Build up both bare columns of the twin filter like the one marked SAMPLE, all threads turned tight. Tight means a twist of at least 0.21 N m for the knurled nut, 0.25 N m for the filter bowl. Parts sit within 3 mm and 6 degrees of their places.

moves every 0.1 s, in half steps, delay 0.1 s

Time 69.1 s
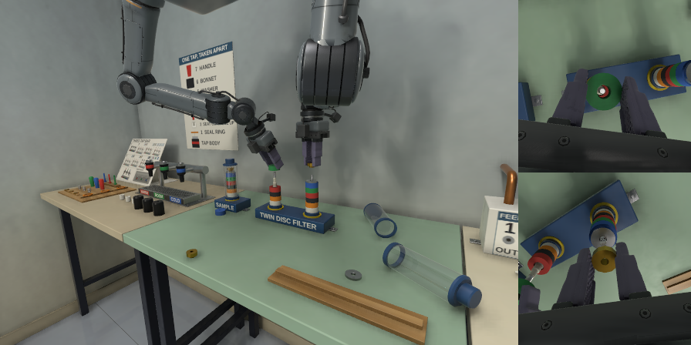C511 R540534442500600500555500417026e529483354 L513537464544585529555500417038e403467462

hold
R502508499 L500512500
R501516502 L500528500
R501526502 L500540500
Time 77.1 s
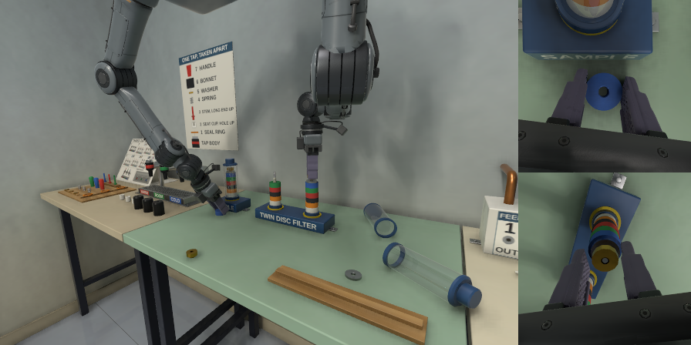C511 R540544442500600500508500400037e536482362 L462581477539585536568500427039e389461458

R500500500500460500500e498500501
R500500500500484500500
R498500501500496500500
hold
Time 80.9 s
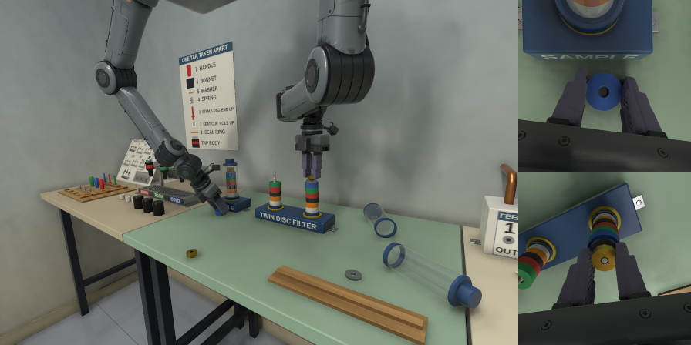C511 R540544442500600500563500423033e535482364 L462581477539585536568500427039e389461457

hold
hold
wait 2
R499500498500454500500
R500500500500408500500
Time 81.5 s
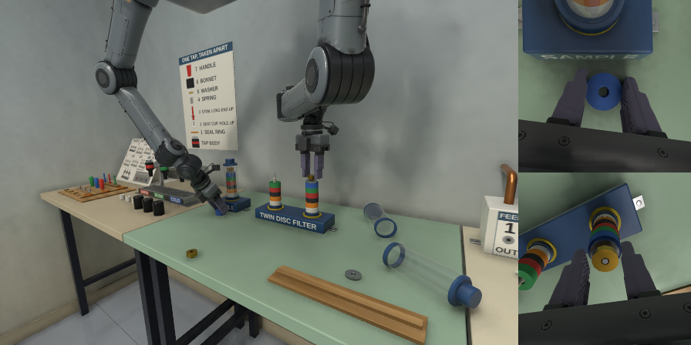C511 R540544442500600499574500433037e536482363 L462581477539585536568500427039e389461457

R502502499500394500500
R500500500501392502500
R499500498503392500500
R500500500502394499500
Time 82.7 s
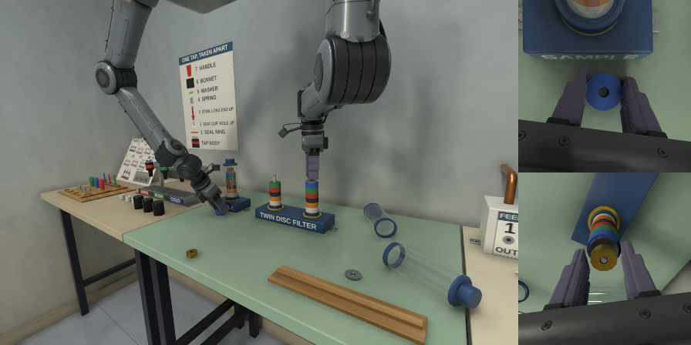C511 R540544442500600500480500598037e536483351 L462581477539585536568500427039e389461457

R500500500500394500500
R500500500498392501500
R500500500498392501500
R498500501500394500500
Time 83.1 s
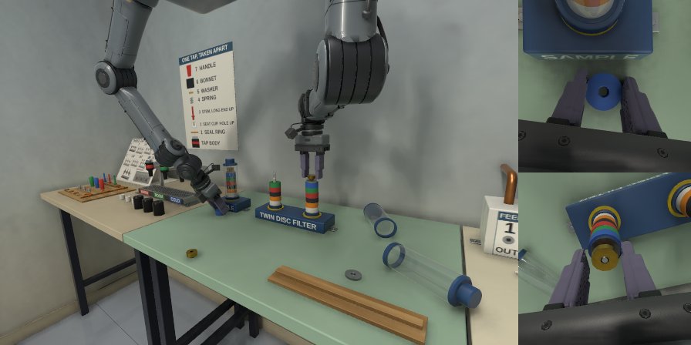C511 R540544442500600500414500551037e535483352 L462581477539585536568500427039e389461457

R500500500500394500500
R502500499500394500500
R500500500500394500500
R498500501500392500500
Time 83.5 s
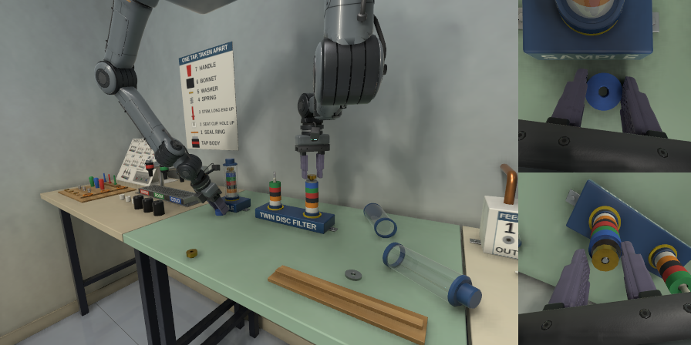C511 R540544442500600500404500471037e535483354 L462581477539585536568500427039e389461457

R500500500500392500500e499500528
R500500500498394501500
R501500502498394501500
R500500500500394500500
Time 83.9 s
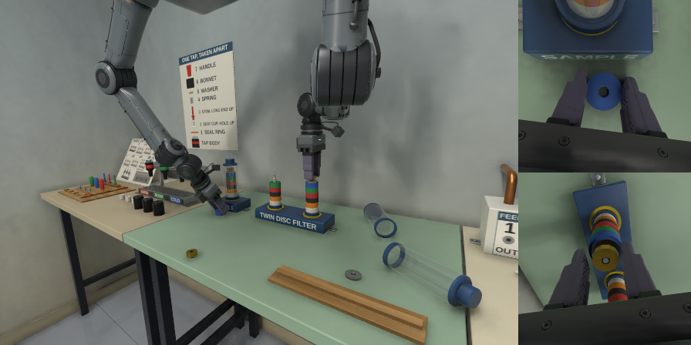C511 R540544442500600500458500409037e535483360 L462581477539585536568500427039e389461458

R502500499500394500500e507498512
R500500500499398498463e500498503
R499500498500426500500
R500500500500458500500e498500497
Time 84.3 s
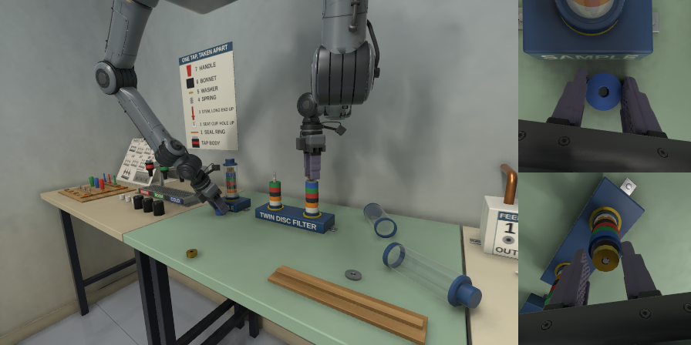C511 R540544442500600500528500404037e536482362 L462581477539585536568500427039e389461458

R500500500500482500500
R499500498500494500500
R500500500
hold
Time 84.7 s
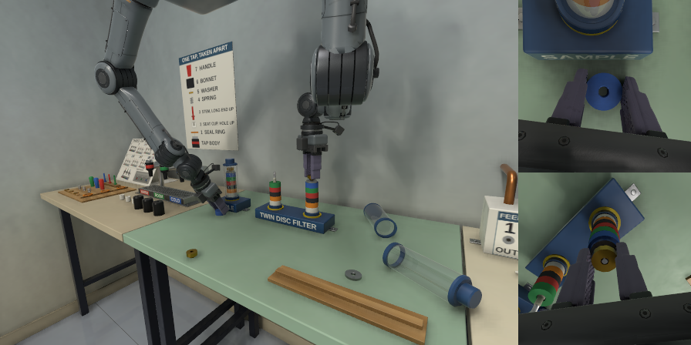C511 R540544442500600500537500407027e536482361 L462581477539585536568500427039e389461458

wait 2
R500500500500548500500
R500500500500594500500
R500500500500606500500
R498500501500608500500
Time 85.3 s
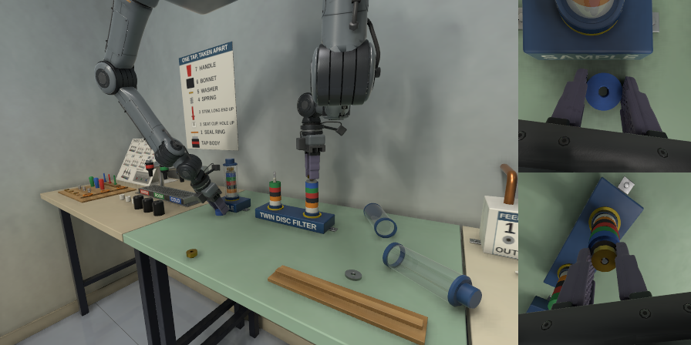C511 R540544441500600500492500400027e535483358 L462581477539585536568500427039e389461458

R498500501500610500500
R500500503500608500500
R500500503501608502500
R500500503501608502500
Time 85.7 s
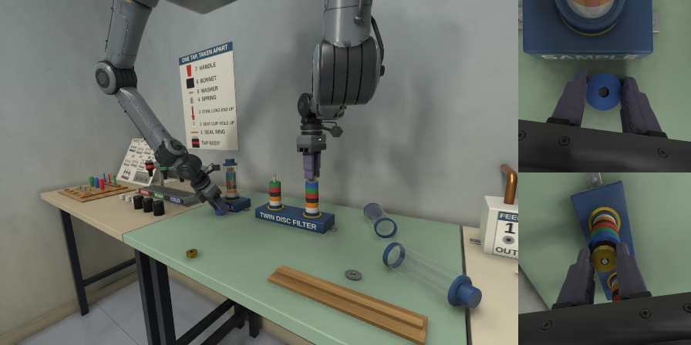C511 R540544441500600500420500439027e534483353 L462581477539585536568500427039e389461458

R500500503500608500500
R500500503500608500500
R500500503502608499500
R501500502502608499500
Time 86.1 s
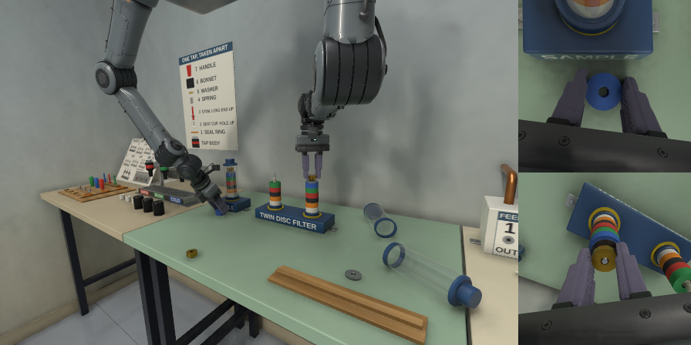C511 R540544441500600500402500518027e535483351 L462581477539585536568500427039e389461458

R501500502500608500500
R502500503500606500500
R502500503502606499500
R501500502502608499500
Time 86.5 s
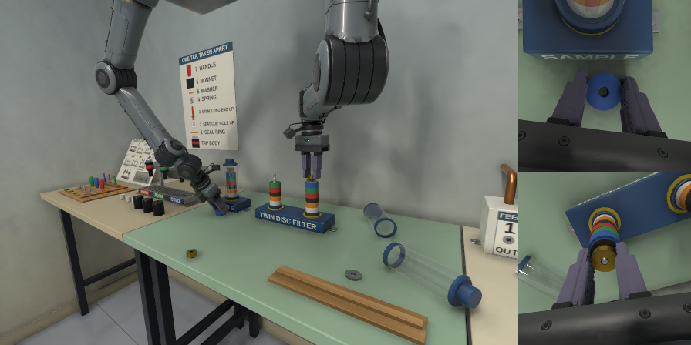C511 R539544441500600500448500585027e536483352 L462581477539585536568500427039e389461458

R501500502500608500500
R501500502500608500500
R501500502500608500500
R501500502500606500500
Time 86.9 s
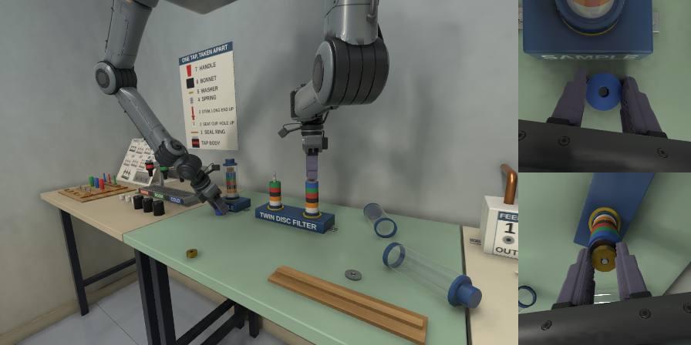C511 R539544442500600500529500596027e536483355 L462581477539585536568500427039e389461458

R503500500500606500500
R503500500500608500500
R503500500500608500500
R500500500500606500500
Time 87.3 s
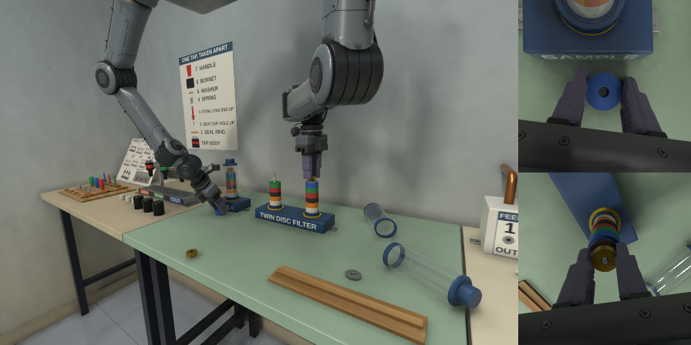C511 R540544442500600500590500543027e536483360 L462581477539585536568500427039e389461458

R500500500500606500500e496498515
R500500500500608500500e498498507
R500500500500608500500e497498510
R500500500500606500510e498498511
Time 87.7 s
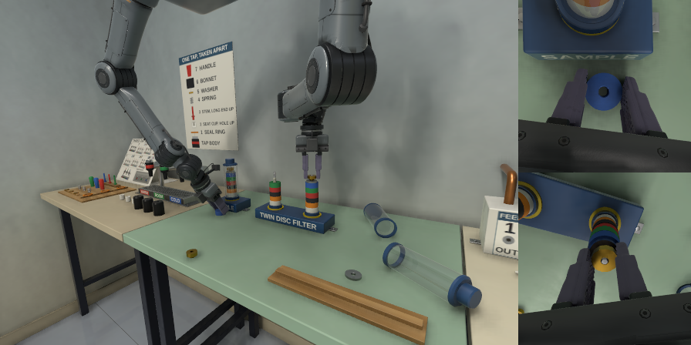C511 R540544442500600500592500462027e535482363 L462581477539585536568500427039e389461458

R500500500500594500500
R500500500500576500500e496498511
R500500500500544500500
hold
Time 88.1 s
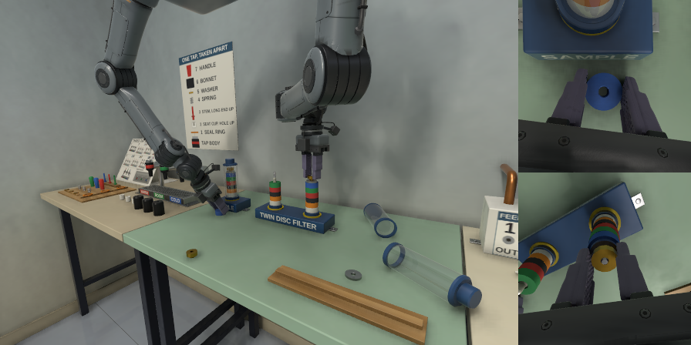C511 R540544441500600500550500414037e534482365 L462581477539585536568500427039e389461458

hold
R500500500500500500500
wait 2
R500500500500454500500
R500500500500406500500
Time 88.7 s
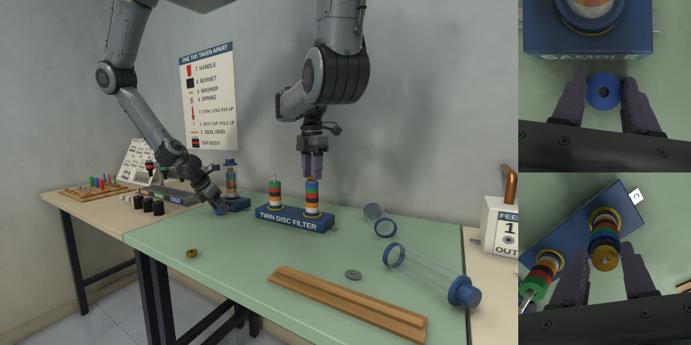C511 R540544442500600500552500415037e534482364 L462581477539585536568500427039e389461458

R500500497500392500500
R502500499500392500500
R500500500500394500500
R500500500500394500500
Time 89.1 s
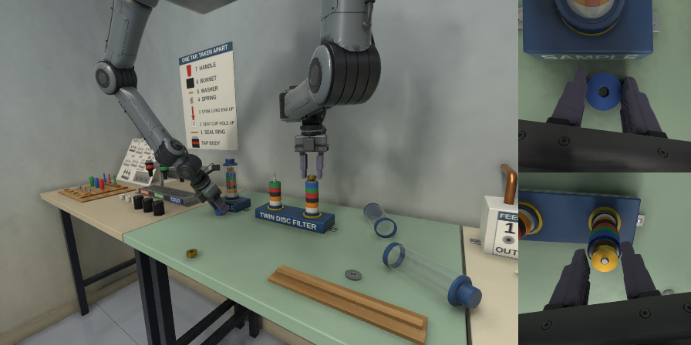C511 R540544442501600500598499481037e536483358 L462581477539585536568500427039e389461458

R499500498501394502500
R500500500501394502500
R500500500500392500500
R500500500500392500500
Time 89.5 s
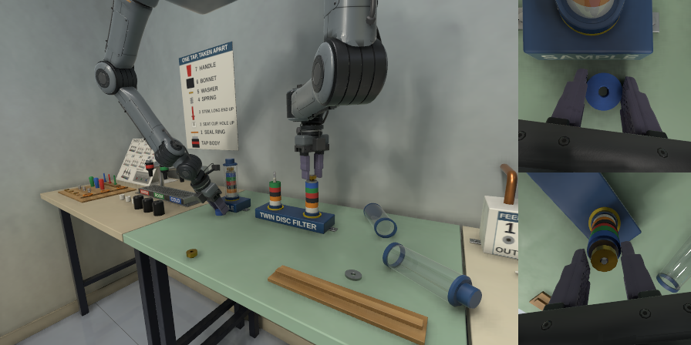C511 R540544442500600500580500560037e536483354 L462581477539585536568500427039e389461458

R500500500500394500500
R500500500501394502500
R500500500501394502500
R500500500500394500500
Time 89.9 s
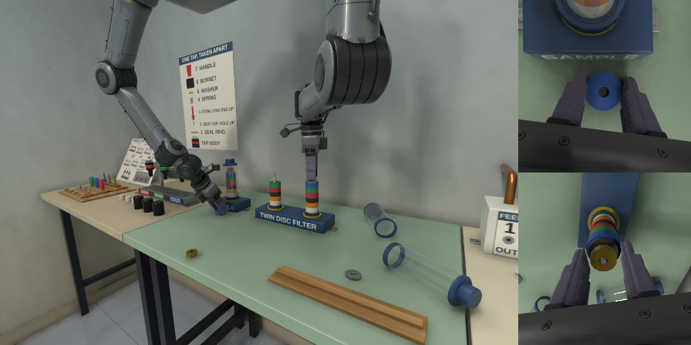C511 R540544442500600500509500600037e536483351 L462581477539585536568500427039e389461458

R500500500500394500500
R500500500500392500500
R500500500500392500500
R500500500500394500500
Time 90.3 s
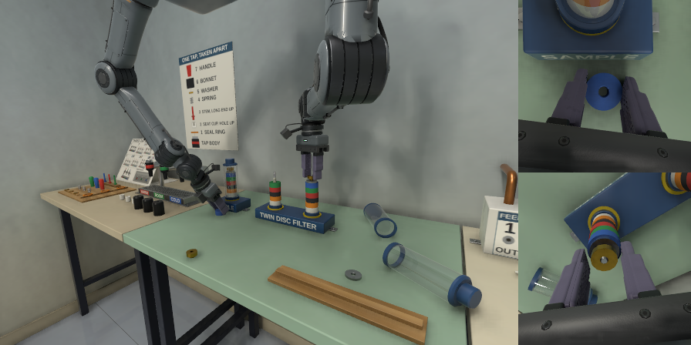C511 R540544442500600500432500573037e535483351 L462581477539585536568500427039e389461458

R500500500498394501500
R500500500498392501500
R500500500500394500500
R500500500500394500500e504500522
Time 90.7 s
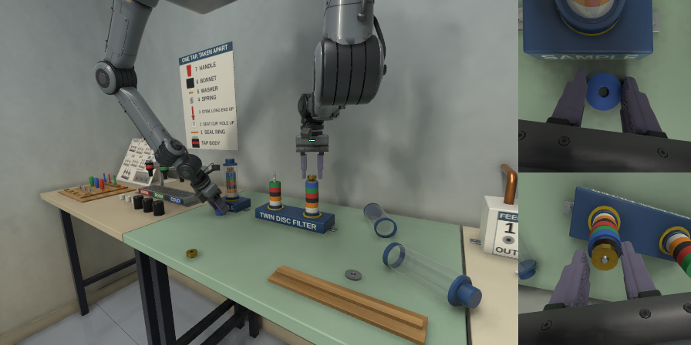C511 R540544442500600500400500499037e535483354 L462581477539585536568500427039e389461458

R500500500500394500500
R500500500500392500500
R500500500500392500500
R500500500500394500500
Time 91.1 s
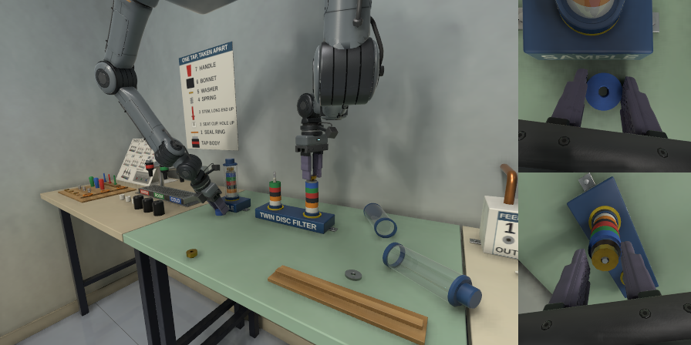C511 R540544442500600500434500425037e536482359 L462581477539585536568500427039e389461457

R500500500498394501500
R500500500498402501463e498500514
R500500500500440500500
R500500497500480500500
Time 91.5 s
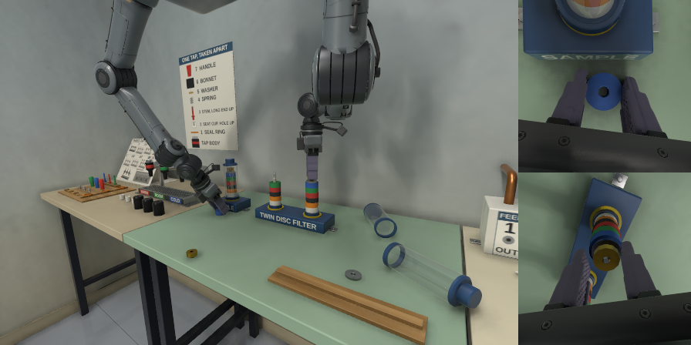C511 R540544442499600500503500400037e537482362 L462581477539585536568500427039e389461458

hold
hold
hold
hold
hold
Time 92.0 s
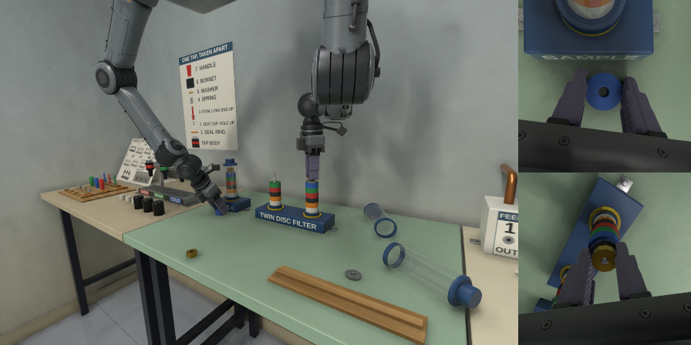C511 R540544441499600500507500400027e536482362 L462581477539585536568500427039e389461458

R498500501500546500500
R498500501500592500500
R498500501500608500500
R498500501500610500500
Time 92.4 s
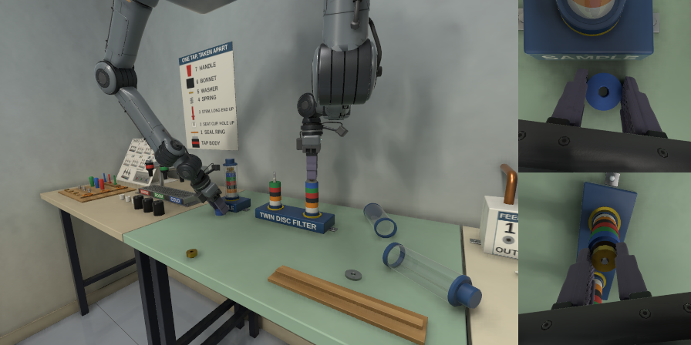C511 R540544441500600500454500411027e535482358 L462581477539585536568500427039e389460458

R500500503500610500500
R500500503500608500500
R500500503501608502500
R500500503501610502500
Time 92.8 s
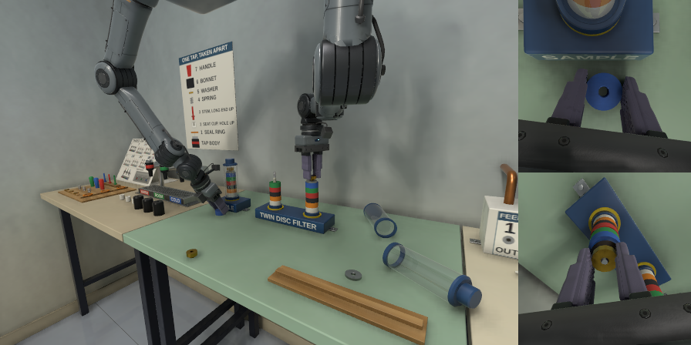C511 R540544441500600500403500474027e535483354 L462581477539585536568500427039e389461458

R500500503500610500500
R500500503502610499500
R501500502502610499500
R501500502502610499500
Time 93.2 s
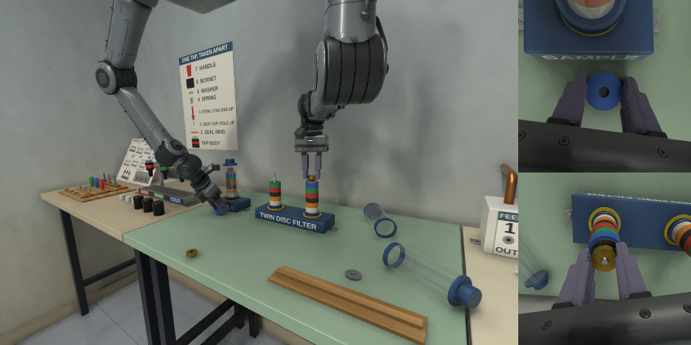C511 R540544441500600500417500555027e535483351 L462581477539585536568500427039e389461458

R501500502500608500500
R501500502500608500500
R501500502502608499500
R501500502502608499500
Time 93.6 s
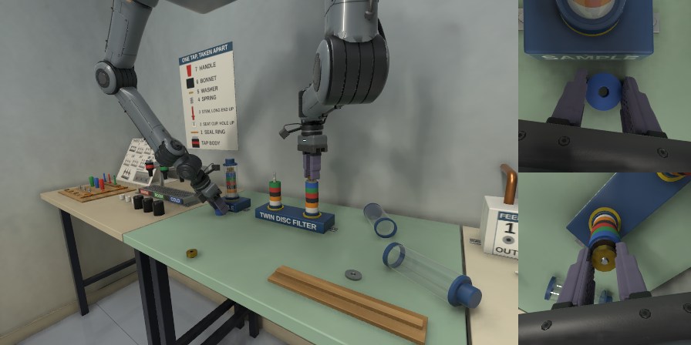C511 R539544441500600500486500599027e536483352 L462581477539585536568500427039e389461458

R501500502500608500500
R501500502500606500500
R501500502500606500500
R501500502500608500500
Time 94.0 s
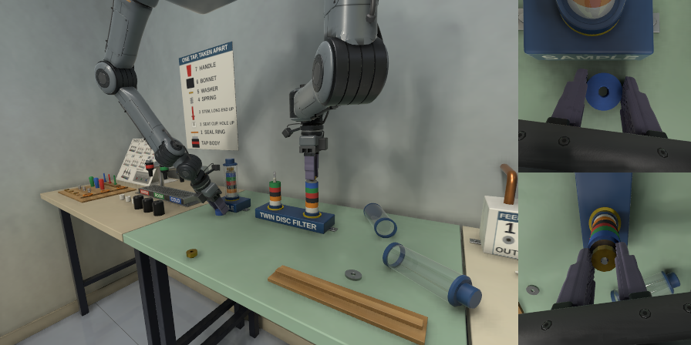C511 R540544442500600500564500577026e536483355 L462581477539585536568500427039e389461457

R501500502500608500500
R501500502500608500500
R501500502500606500500
R501500502500606500500
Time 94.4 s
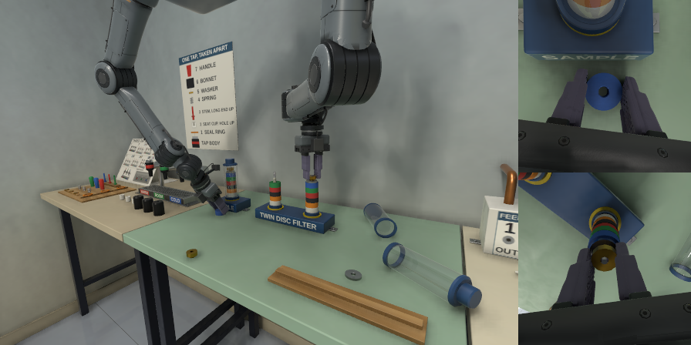C511 R540545441500600500600500504026e535482360 L462581477539585536568500427039e389461457

R501500502500606500500e496500518
R501500502500608500511
R501500502500608500500e494498515
R501500502500600500500
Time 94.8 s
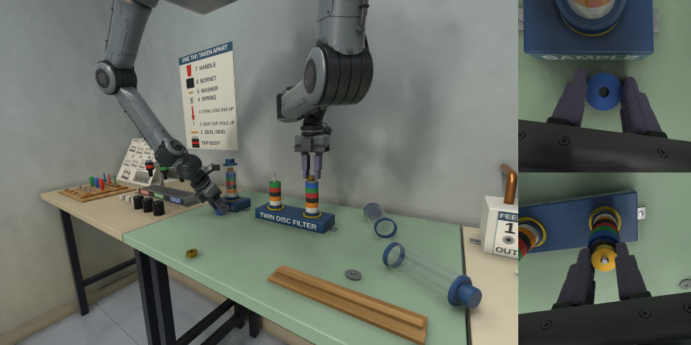C511 R540545441500600500570500429027e534482364 L462581477539585536568500427039e389461458

R500500500500560500500e495498506
R498500501500520500500
hold
hold
